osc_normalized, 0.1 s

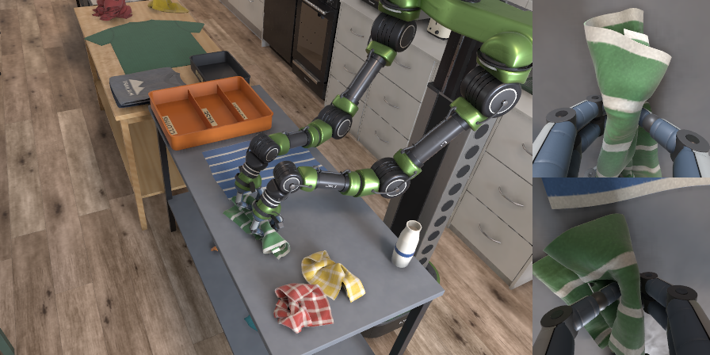R 693 -34 28, -12 8 -99, -99 2 12, 2, tips 0 -8 141, 12 10 145, -12 13 146. L 694 90 33, -11 -8 -99, 99 4 -11, 8, tips 0 18 144, 12 -8 144, -12 -7 146. Base. Camera 1150 924 1083, -35 -67 -65, -90 42 5

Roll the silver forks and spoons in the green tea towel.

[-0.001, 0.000, -0.002, -0.001, 0.058, 0.005, 1.00, 0.000, 0.000, 0.000, 0.000, 0.000, 0.000, 0.000, 0.000, 0.000, -0.003, -0.003, -0.002, 0.001, 0.059, -0.017, 1.00, 0.000, 0.000, 0.000, 0.000, 0.000, 0.000, 0.000, 0.000, 0.000, 0.000, 0.000, 0.000]
